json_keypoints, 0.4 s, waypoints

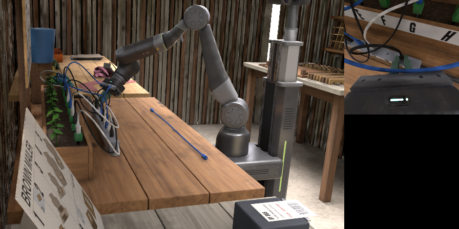R 615 -198 865, 66 30 -69, 43 -91 1, 12. Base. Camera 843 1543 1275, -30 -92 -25, -95 30 5
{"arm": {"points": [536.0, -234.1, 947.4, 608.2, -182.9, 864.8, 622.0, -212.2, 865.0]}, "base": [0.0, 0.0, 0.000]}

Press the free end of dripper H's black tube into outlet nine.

{"arm": {"points": [536.1, -233.3, 938.5, 605.2, -175.8, 855.7, 624.9, -217.8, 856.0]}, "base": [-0.1, 0.0, 0.000]}
